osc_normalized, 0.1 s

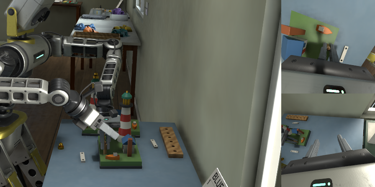R 461 -362 254, 62 44 -65, 58 -82 0, 60. L 389 -42 62, 9 -24 -97, -94 -35 0, 11. Base. Camera 680 -1564 728, -10 96 -28, 99 13 6

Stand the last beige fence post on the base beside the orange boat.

[0.000, 0.000, 0.000, 0.000, 0.000, 0.000, -0.09, 0.003, 0.003, -0.006, 0.000, 0.000, 0.000, 0.99, 0.000, 0.000, 0.000]
